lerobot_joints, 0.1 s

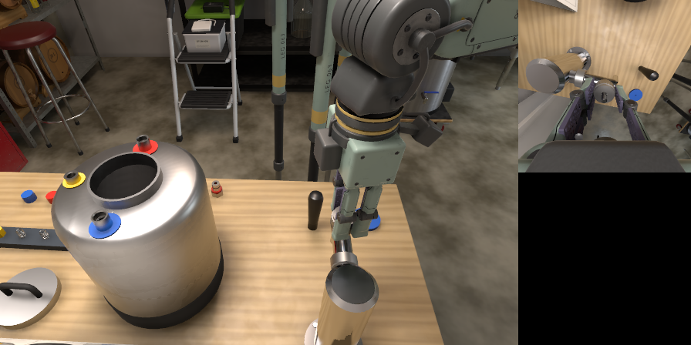R joints 5 117 88 89 63 92 -166, 542 -422 205, 0 0 -100, -95 32 0, 33. Torso joints 619. Base. Camera 744 -640 553, -66 31 -69, 46 89 -4
{"j1.pos": 4.7, "j2.pos": 117.4, "j3.pos": 88.3, "j4.pos": 89.4, "j5.pos": 62.7, "j6.pos": 91.7, "j7.pos": -166.0, "grip.pos": 28, "t1.pos": 618.6, "forward.pos": 0.0, "left.pos": 0.0, "turn_left.pos": 0.0}

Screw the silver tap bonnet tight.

{"j1.pos": 4.8, "j2.pos": 115.1, "j3.pos": 86.0, "j4.pos": 89.4, "j5.pos": 64.9, "j6.pos": 93.8, "j7.pos": -153.7, "grip.pos": 21, "t1.pos": 618.2, "forward.pos": -0.1, "left.pos": 0.0, "turn_left.pos": 0.0}
